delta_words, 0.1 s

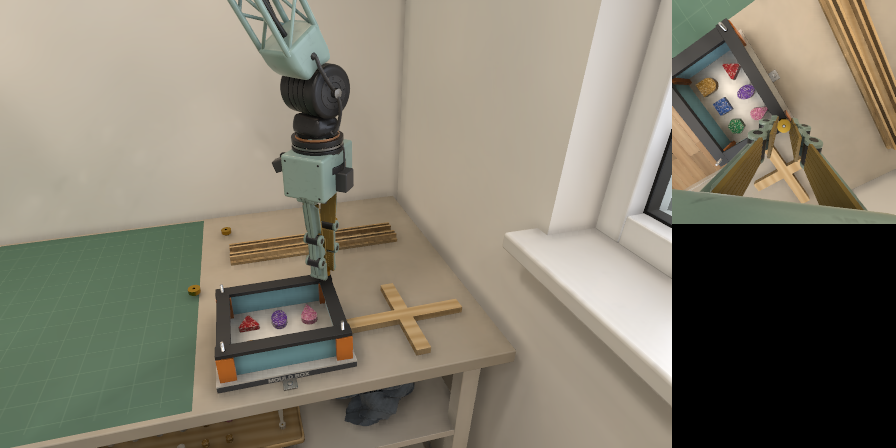R -39 498 741, 0 100 0, 44 0 90, 24. Base. Camera 1404, -1 48 87, 100 3 0

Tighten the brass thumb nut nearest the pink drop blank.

R right 0 cw 20 close 24 B500500500
